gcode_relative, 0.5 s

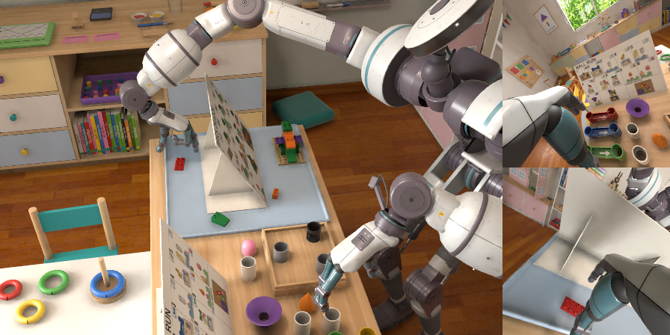R 662 -584 84, 0 0 -100, -84 54 0, 70, tips 21 -4 153, 21 119 154, 9 54 93. L 661 299 273, 0 0 -100, -100 0 0, 119, tips 22 14 152, 30 -130 154, 6 -130 154. Camera 1243 889 1255, -39 -67 -63, -85 52 -2

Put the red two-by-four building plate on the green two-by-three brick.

T1 G91 G1 X1.1 Y2.4 Z-14.8 A0.0 B0.0 C0.2 S49.9
T1 M100 (thumb) 0.2 8.1 -0.5
T1 M100 (index) 0.4 -17.1 -9.2
